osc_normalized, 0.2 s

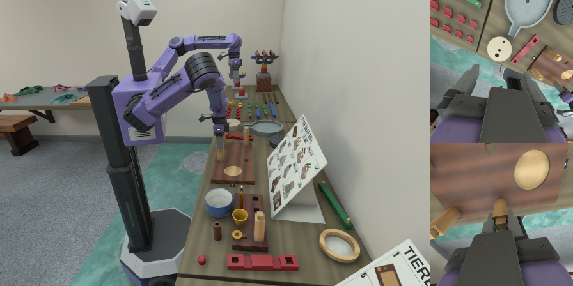R 396 -79 892, 0 0 -100, -26 -97 0, 29. L 557 319 1117, -1 1 -100, 0 -100 -1, 94. Base. Camera 247 -1053 1434, 11 87 -47, 99 -15 -4

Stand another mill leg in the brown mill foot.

[0.005, -0.008, -0.063, 0.000, 0.000, 0.000, 0.59, 0.000, 0.000, 0.000, 0.000, 0.000, 0.000, -1.00, 0.000, 0.000, 0.000]
